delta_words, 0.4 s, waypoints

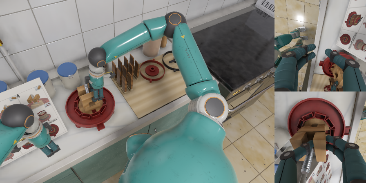R -152 752 519, -17 98 -2, 46 7 -88, 24, tips 0 -22 145, 12 20 147, -12 20 147. L -268 702 261, 4 100 8, -64 -4 77, 22, tips 0 20 145, 12 -19 147, -12 -19 146. Base. Camera 924, 5 81 58, 100 -6 0

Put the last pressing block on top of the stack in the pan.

R right 0 open 6t500497500i500503500m500503500 L right 0 open 1t500500500i500500500m500500500
